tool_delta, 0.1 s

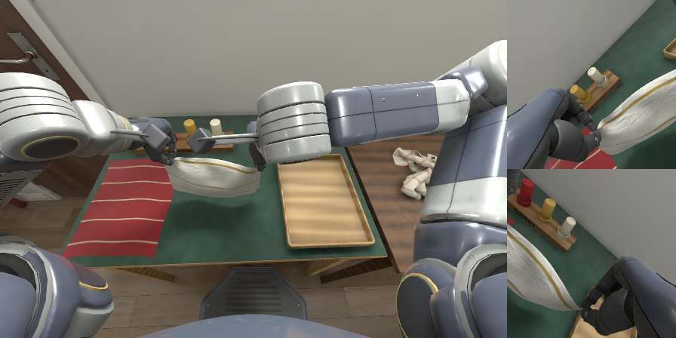R 12 339 256, 0 100 0, -12 0 99, 0, tips 12 34 124, 18 44 123, 6 45 63, -10 43 56, -22 42 51. L -189 340 263, 1 100 0, -16 0 -99, 0, tips 17 -43 122, 16 -57 124, 7 -45 63, -10 -43 56, -22 -42 51. Base. Head 0 55. Camera 557, 0 82 57, 100 0 0

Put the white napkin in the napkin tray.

R499500500500500500500t505520493i503483491m500500500r500500500l501499500 L501500500500500500500t500487495i502513495m500500501r500500500l500500500 B495504460
